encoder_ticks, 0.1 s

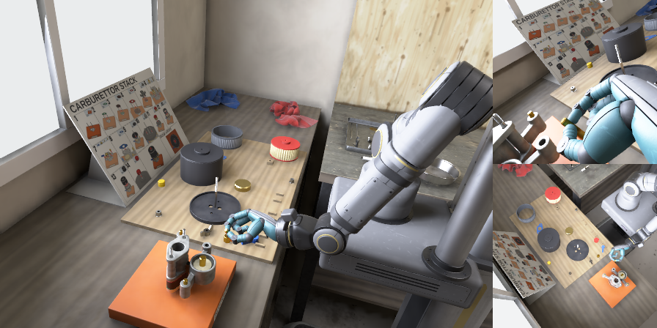R joints -101 42 -35 139 82 -48 77, 375 230 934, 77 51 -38, 54 -84 -5, 0, tips 14 29 90, 17 44 92, 5 38 55. Torso joints 585. Base. Camera 209 779 1430, 21 -84 -49, -95 -29 9
896,2526,1654,3627,2977,1502,2927,0,14,29,90,17,44,92,5,38,55,585,0,0,2048

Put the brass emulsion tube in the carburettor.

888,2589,1662,3596,2986,1424,3043,0,15,34,88,16,40,90,5,38,54,585,0,0,2048
